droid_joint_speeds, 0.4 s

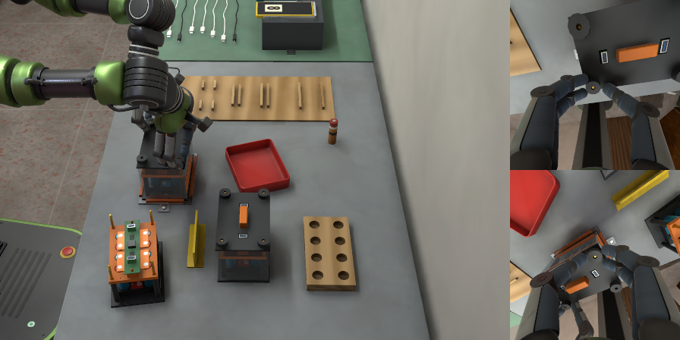R joints -3 27 70 37 -83 109, 648 -130 121, 0 -1 -100, -28 -96 1, 22, tips 0 -21 145, 12 18 146, -12 18 146. L joints -20 21 78 38 -88 107, 555 -27 119, 0 1 -100, -11 -99 -1, 21, tips 0 20 145, 12 -18 146, -12 -18 146. Torso joints 783. Base. Camera 983 -1059 1004, -14 71 -69, 98 19 0

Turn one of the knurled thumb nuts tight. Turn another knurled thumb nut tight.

[0.00, 0.17, -0.27, 0.03, -0.41, -0.67, 0.84, 0.000, 0.010, 0.000, 0.000, -0.004, 0.003, 0.000, -0.007, 0.002, -0.05, -0.13, 0.18, -0.28, 0.40, 0.73, 0.85, 0.000, -0.004, 0.003, 0.000, 0.009, 0.000, 0.000, 0.005, 0.003, 0.000, 0.000, 0.000, 0.000]
